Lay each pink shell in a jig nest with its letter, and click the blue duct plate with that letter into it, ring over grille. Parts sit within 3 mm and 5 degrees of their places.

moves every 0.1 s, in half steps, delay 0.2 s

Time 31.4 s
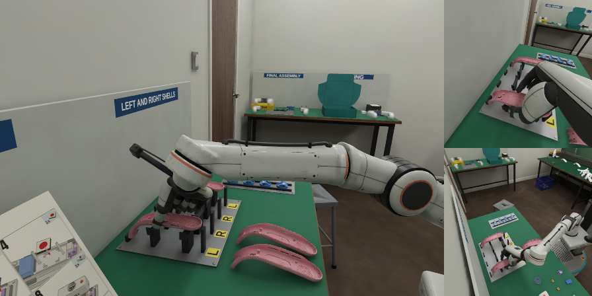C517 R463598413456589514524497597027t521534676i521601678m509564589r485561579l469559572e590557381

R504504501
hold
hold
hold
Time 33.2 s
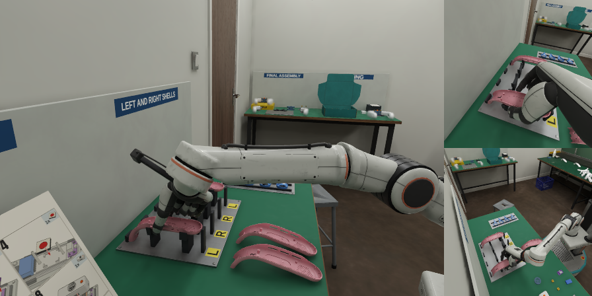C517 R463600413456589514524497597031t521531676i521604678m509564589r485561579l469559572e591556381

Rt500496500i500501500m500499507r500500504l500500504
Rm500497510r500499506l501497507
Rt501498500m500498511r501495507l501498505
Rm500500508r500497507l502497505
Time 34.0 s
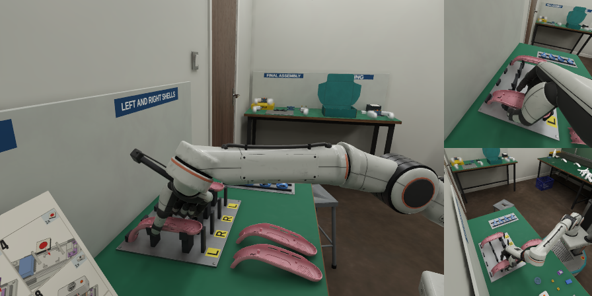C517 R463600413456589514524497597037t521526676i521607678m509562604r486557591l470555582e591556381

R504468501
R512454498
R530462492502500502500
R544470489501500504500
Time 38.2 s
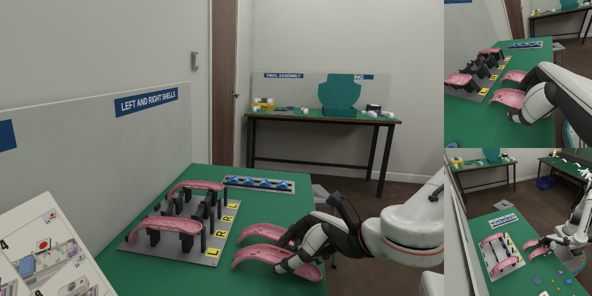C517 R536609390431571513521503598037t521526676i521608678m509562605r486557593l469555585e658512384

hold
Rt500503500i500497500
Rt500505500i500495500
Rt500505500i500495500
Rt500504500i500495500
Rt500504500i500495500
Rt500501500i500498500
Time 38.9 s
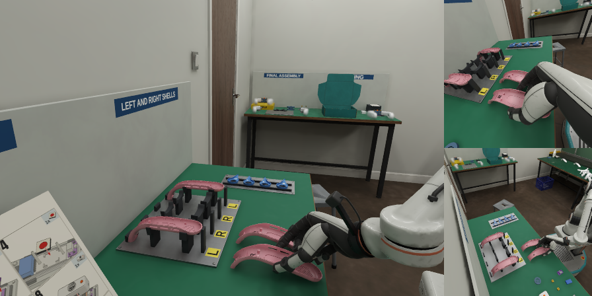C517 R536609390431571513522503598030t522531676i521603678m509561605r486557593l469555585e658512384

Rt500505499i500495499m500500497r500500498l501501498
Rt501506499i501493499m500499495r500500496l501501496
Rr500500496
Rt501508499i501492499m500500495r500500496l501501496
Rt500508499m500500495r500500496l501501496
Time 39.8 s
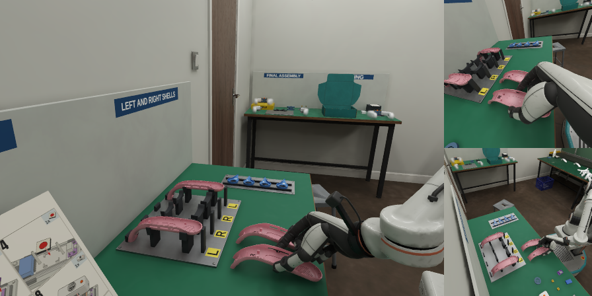C517 R536609390431571513522503598026t521533677i522600678m509561595r486558585l470557577e658512384

R497452504t501507499m500501497r499501497l500501497
R486428510498500498500
R473414518499500494500m500502498r500502498
R463408527499500492500
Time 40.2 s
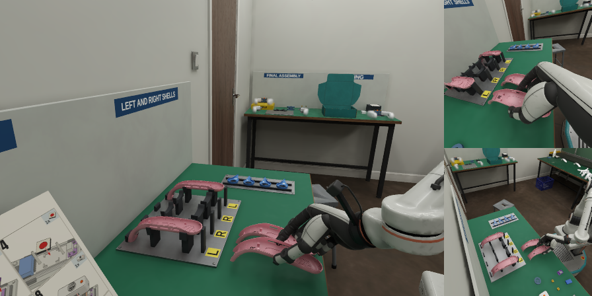C517 R535600391432572513521503598027t521533677i522600678m509562591r486559581l469559573e661512385

R454414533499500492500
R439430541499500494500
R426452547499500494500
R417476554501500494500
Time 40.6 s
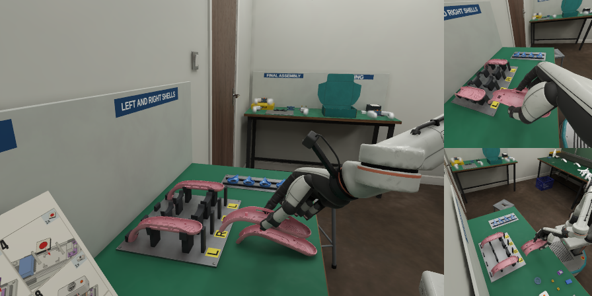C517 R525582398437577511522503598027t522533677i522600678m509563589r486560580l469559572e659512385

R414490557501500494500
R414498557501500494500
R412498557501500496500
R412500557501502496500
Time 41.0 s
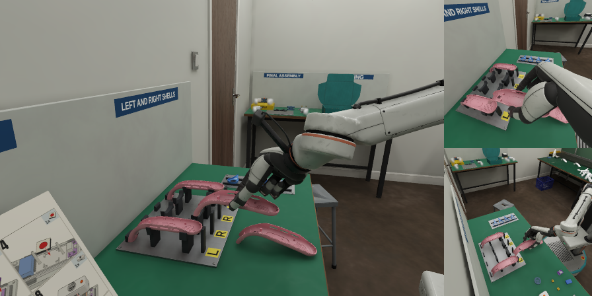C517 R506579409442581511522502598027t522533677i522600678m509563589r486560580l469559572e642515384

R412498557501502494500
R412498557499500494500
R414500555499500496500
R421502552501500496500
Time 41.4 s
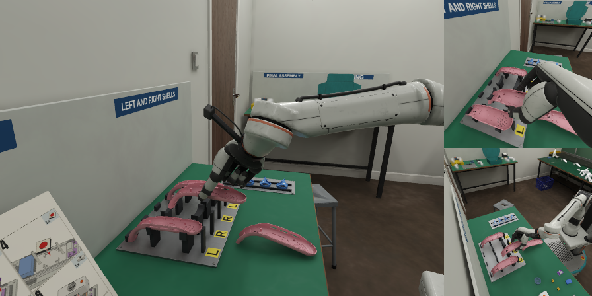C517 R487579421448585511522502597027t522533677i522600678m509563589r486560580l469559572e621525386

R428506547501500496500
R441522539500500498500
R455546527501500496500
R473554516
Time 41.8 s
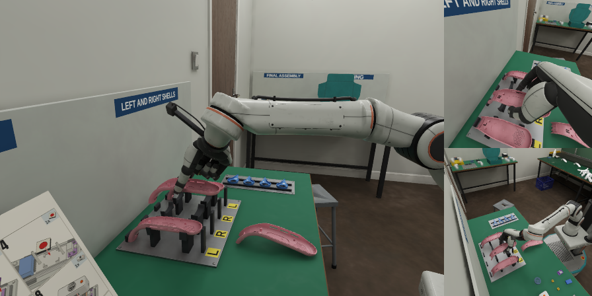C517 R472582431452587510523502597027t522533677i522600678m509563589r486560580l469559572e602540390

R489550506500500498500
R500530502
hold
hold
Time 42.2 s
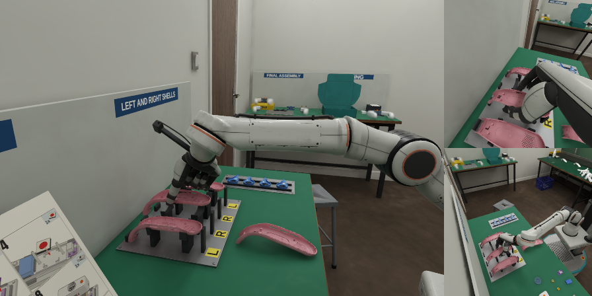C517 R468593434455589510523501597027t522533677i522600678m509563589r486560580l469559572e597546390

hold
hold
R502502500502502498500
R502506500503502496500
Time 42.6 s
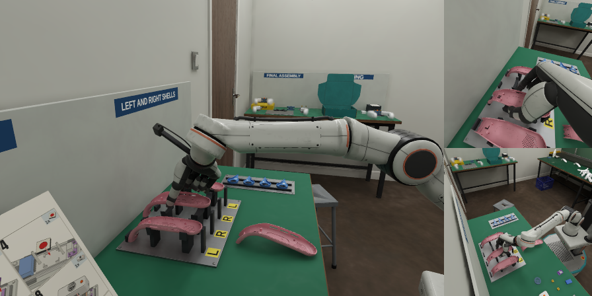C517 R468593433454588510523501597027t522533677i522600678m509563589r486560580l469559572e597546390

R502514500
R502520502
R502522502500502500500
R502518502
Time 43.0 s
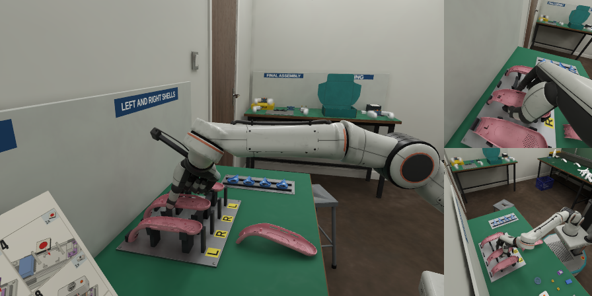C517 R468596434456589511524499597027t522533677i522600678m509563589r486560580l469559572e596548390

R502514500
R504510501
hold
hold
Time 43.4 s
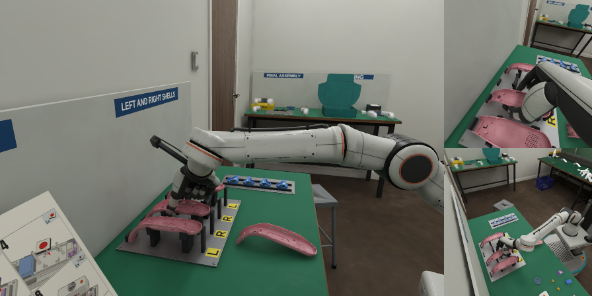C517 R468600434456589512524499597027t522533677i522600678m509563589r486560580l469559572e596548390

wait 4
R504498501
hold
hold
hold
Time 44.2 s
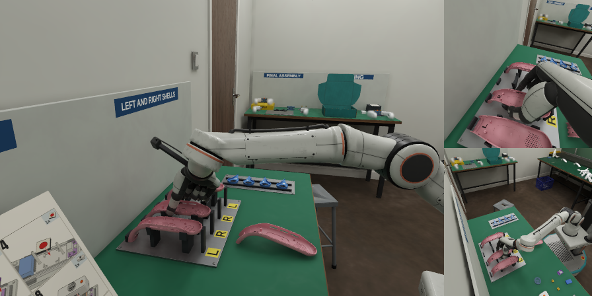C517 R468600434456589512524499597027t522533677i522600678m509563589r486560580l469559572e596548390

Rt501504499i500497499
Rt500499500i500499500
Ri500501500
Rt500498500i500501500
Rt500498500i500502500
Rt500497500i500502500
Rt500495500i500505500m500499506r500500504l500500503
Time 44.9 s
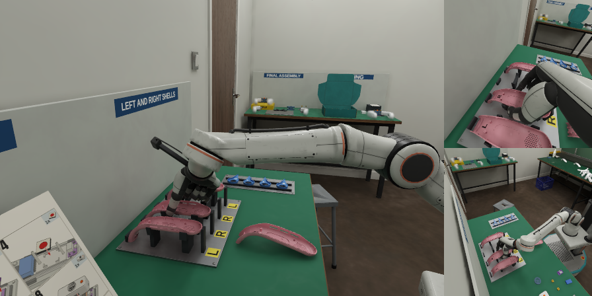C517 R468600434456589512524499597031t522530677i521603678m509563589r486560580l469559572e596548390

Rm500498510r500498505l500499505
Rm500498510r500496506l501496506
Rm500500508r500498507l501498506
Rm500501506r500499506l500500504
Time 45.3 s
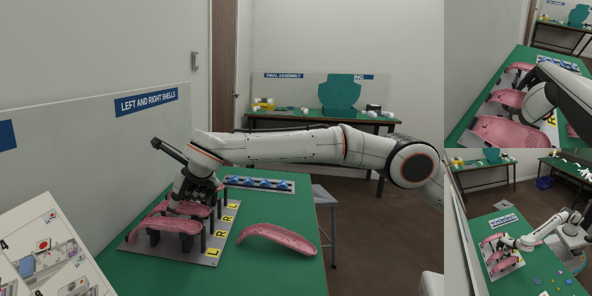C517 R468600434456589512524499597037t522526677i521607678m509561600r486557586l469556578e596548390

Rr500501505l500501504
Rt499500500r500500503
Rr500500503
Rl501499501
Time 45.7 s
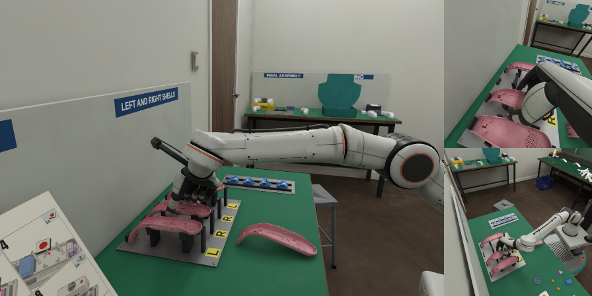C517 R468600434456589512524499597038t521526677i521608678m509562605r486557593l469557583e596548390

R502486500
R504466501l501499501
R517450497500500502500
R542452490499500504500
R563462484501500508500
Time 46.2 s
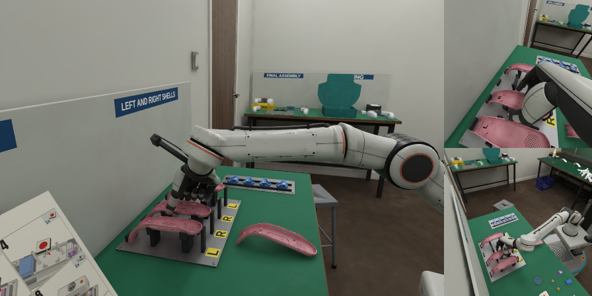C517 R468596434456589512524499597038t521526677i521608678m509562605r486557594l470556584e597546390

R576482480501500508500
R580496478501500508500
R591502476501502508500
R599502475501502508500
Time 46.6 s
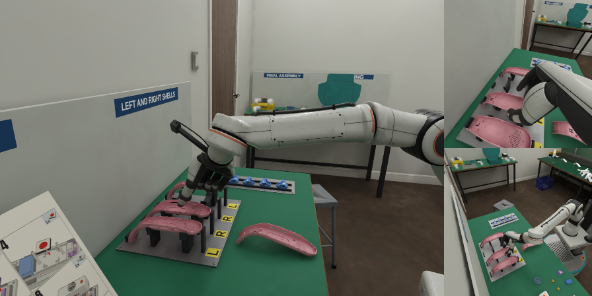C517 R481589430451586512524500597038t521526677i521608678m509562605r486557594l470555585e615528388

R601500475500502510500
R601502473500502510500
R601508473501502508500
R599514473501502508500
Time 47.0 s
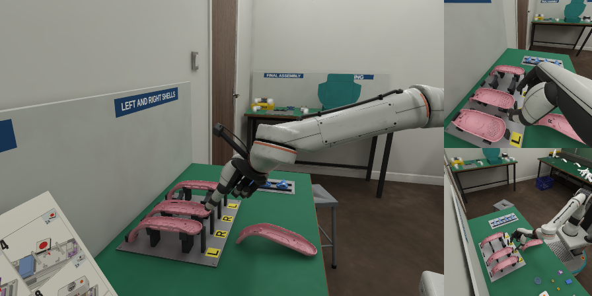C517 R504589423442580514525502597038t521526677i521608678m509562605r486557594l470555585e638517386

R597520475501502508500
R597526475499502508500
R595530476499502508500
R589530477501500508500
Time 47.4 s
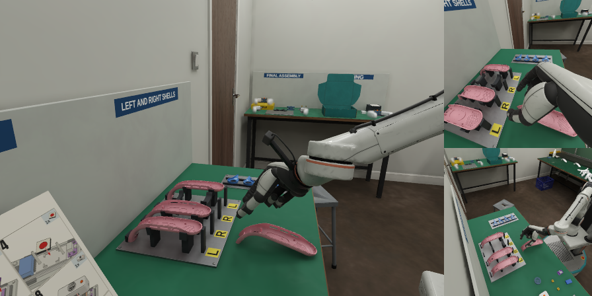C517 R522593418436576515525503597038t521526677i521608678m509562605r486557594l470555585e658512387

R568526482501500506500
R547518487500502502500
R523508494
R508502499
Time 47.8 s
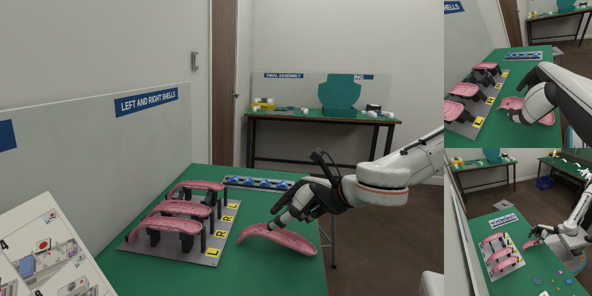C517 R539598414431571515525504597038t521526677i521608678m509562605r486557594l470555585e671511389

R500500502
R500500502500500500500
hold
hold
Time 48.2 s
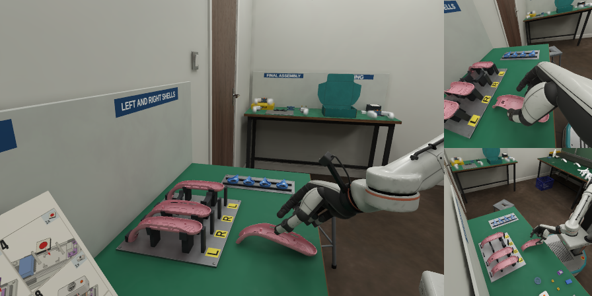C517 R541599413432571515526504596038t521526677i521608678m509562605r486557594l470555585e671512389

hold
hold
hold
R500500502
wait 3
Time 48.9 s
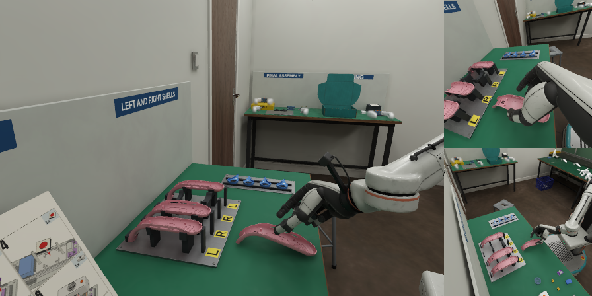C517 R541599413432571515526504596038t521526677i521608678m509562605r486557594l470555585e671511389

R500508500
R500520498500500498500
R500528498
R500528500
R502526500
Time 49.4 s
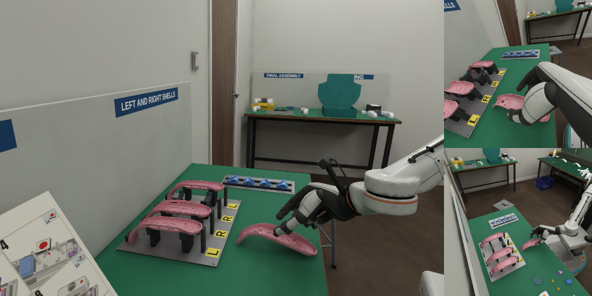C517 R540602413432572516526504596038t521526677i521608678m509562605r486557594l470555585e669511388

R502524502
R502518502
R502512500
hold
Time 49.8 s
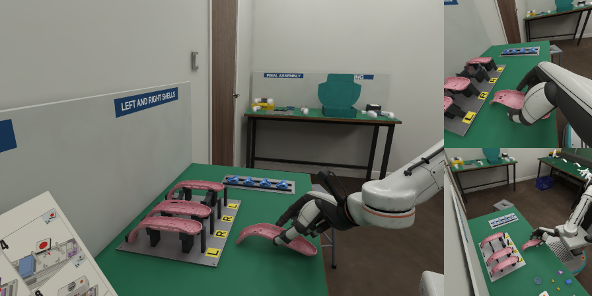C517 R540608413432572516526503596038t521526677i521608678m509562605r486557594l470555585e666511388

hold
hold
Rt500505500i500494500
hold
Rt500505500i500494500
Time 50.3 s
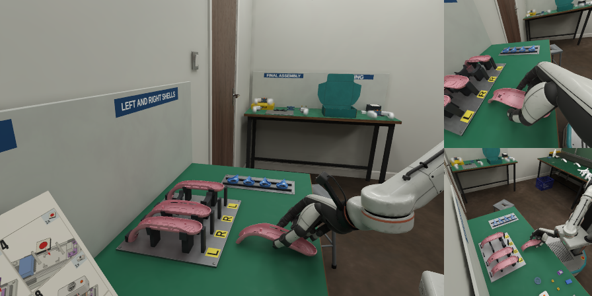C517 R541609413432572516526503597036t521527677i522606678m509562605r486557594l470555585e665511387

Rt500504500i500494500
Rt500501500i500498500
Rt500504499i500495499m500500499r500500498l500500499
Rt501507499i501492498m500500495r500500496l501500496
Rr500500496
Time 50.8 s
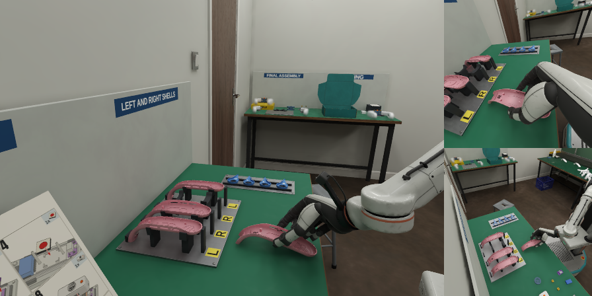C517 R541609413432572516526503596030t521530677i522601678m509562605r486557594l470555584e665511387

Rt501509499i501492499m500500495r500500496l501501496
Ri500493499m500500496r500500496l501501496
Rm500500496r500500496
Rm500500496r500501496l500501497
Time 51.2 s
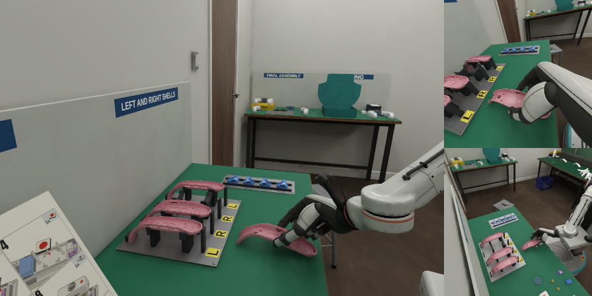C517 R541609413432572516526503597028t521532677i522599678m509562598r486557588l470556579e665511387

Rm500500496r499501496l500501497
R500488502m500500496r499501496l500501497
R500466502t500507499m500501496r499501497l500501497
R495440507
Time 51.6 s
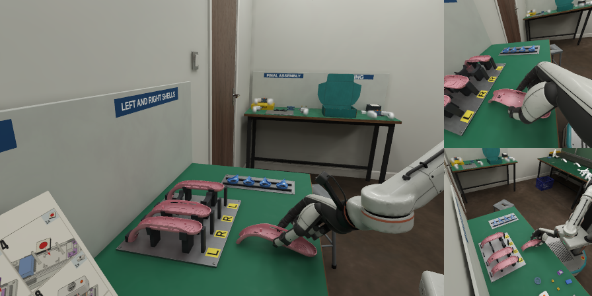C517 R540608413432572516526503597027t521532677i521599678m509562593r486557583l470558575e666511388

R482420513501500496500m500501498r500502498l500501498
R470412522499500494500
R459410526499500494500
R448420534499498492500r499502499
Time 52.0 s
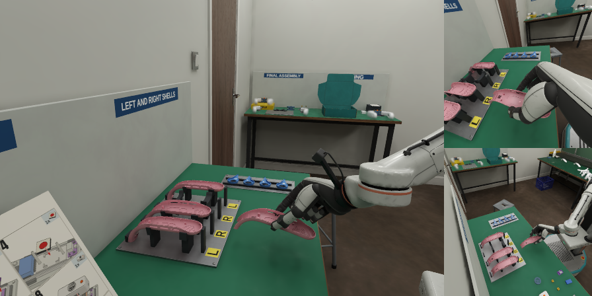C517 R537593415434574515526503597028t521532677i521599678m509564589r486559580l469559572e669511388

R433438542499498492500
R421460550501500492500
R417482554501500494500
R414494555501500494500
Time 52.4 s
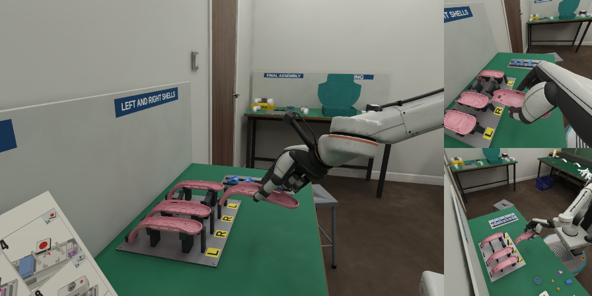C517 R523579424440578514525502597028t521532677i521599678m509564589r485561580l469559572e659512387

R414496555501500496500
R412498555501498496500
R414498555501498496500
R412498555501500496500
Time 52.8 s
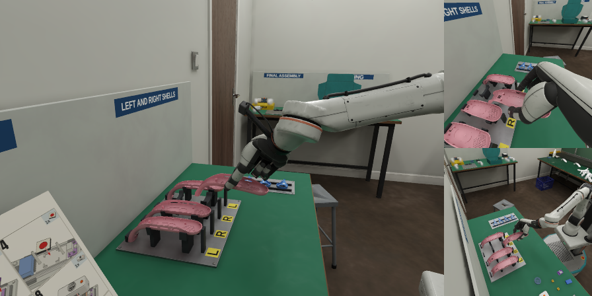C517 R502579437445582513524502597028t521532677i521599678m509564589r485561580l469559572e638516389

R412496555501500496500
R417500554501498494500
R425504549501498496500
R435516542501500496500
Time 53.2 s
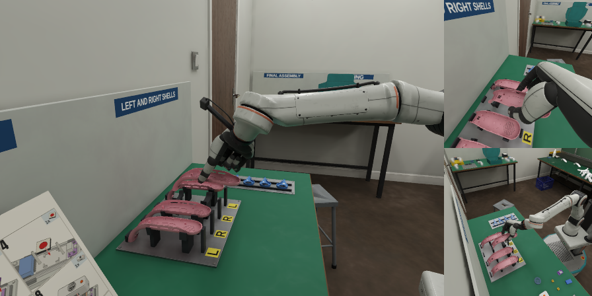C517 R485579447449585512524501597028t521532677i521599678m509564589r485561580l469559572e617528394

R448536532501500496500
R464554523501498496500
R482552511500498498500
R495538503
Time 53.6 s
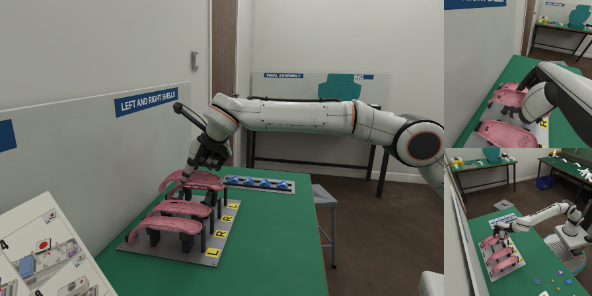C517 R474586454454588511523500597028t521532677i521599678m509564589r485561580l469559572e602541398

R502520498502500500500
hold
hold
hold
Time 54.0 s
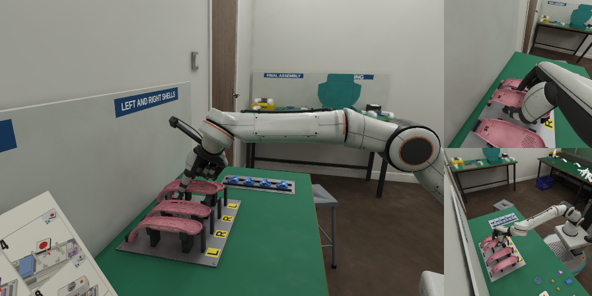C517 R473592455454588511523500597028t521532677i521599678m509564589r485561580l469559572e602542398

R501506504492502501500
R501512506486504500500
R501518506
R502520500
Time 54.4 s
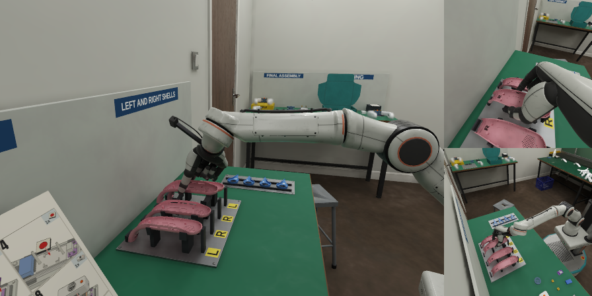C517 R473594455455589507525505597028t521532677i521599678m509564589r485561580l469559572e600543400

R502522500
R502518500
R504514501
R502510500
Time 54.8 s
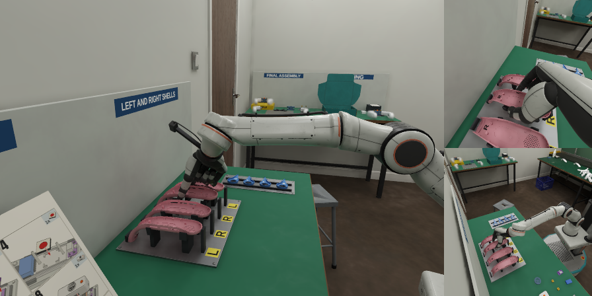C517 R473598455455589507525505597028t521532677i521599678m509564589r485561580l469559572e600544400

hold
hold
hold
Rt500505499i501495499
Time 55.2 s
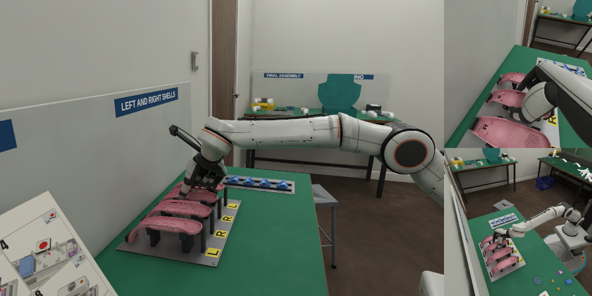C517 R473600455455589507525505597028t521532677i521599678m509564589r485561580l469559572e600544400

Rt500502500i500498500
Rt500499500i500501500
Rt500499500i500501500
Rt500498500i500502500
Rt500498500i500502500
Rt500494500i500506500m500499502r500499502l500499502
Rt500495500m500499508r501496505
Rt500498500m500499508r500497509l501497507
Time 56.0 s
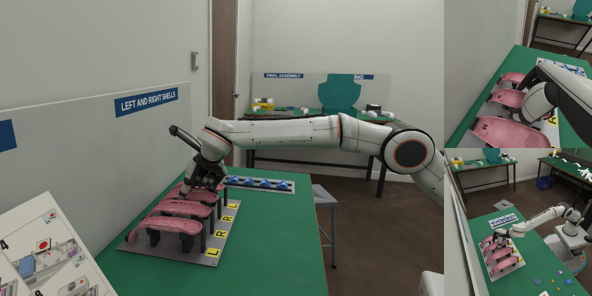C517 R473600455455589507525505597033t521529677i521603678m509564589r485561580l469559572e600544400

Rm499500509r500499506l501498505
Rm499500508r500500504l502497505
Rm500500506r500500503l501498504
Ri500502500m500500503r500500503
